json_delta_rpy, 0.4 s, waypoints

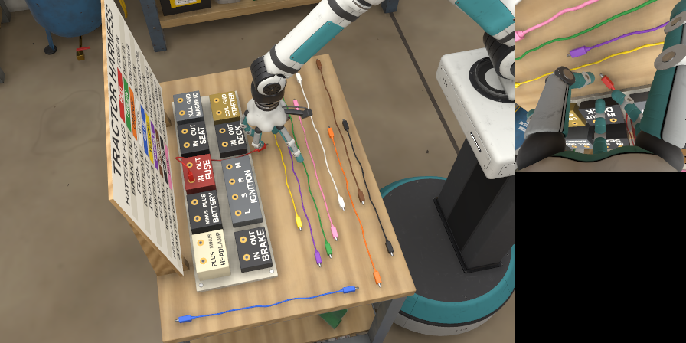R 609 -91 54, 4 -11 -99, 95 31 0, 40, tips 0 -28 147, 113 -37 129, 16 23 147, -17 23 146, -112 -37 129. Base. Camera 731 747 1171, -6 -55 -84, -98 18 -5

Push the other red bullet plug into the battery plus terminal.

{"arm": {"position": {"x": 1.2, "y": 1.3, "z": -0.7}, "rotation": {"roll": 0.9, "pitch": 2.6, "yaw": -3.3}, "thumb": {"thumb_x": 0.0, "thumb_y": -0.1, "thumb_z": 0.0}, "index": {"index_x": 0.3, "index_y": -0.5, "index_z": -0.1}, "middle": {"middle_x": -0.2, "middle_y": -0.3, "middle_z": 0.4}, "ring": {"ring_x": 0.3, "ring_y": -0.4, "ring_z": 0.5}, "little": {"little_x": -0.5, "little_y": -0.2, "little_z": -0.5}}, "base": {"forward": 0.0, "left": -0.2, "turn_left": 0.0}}
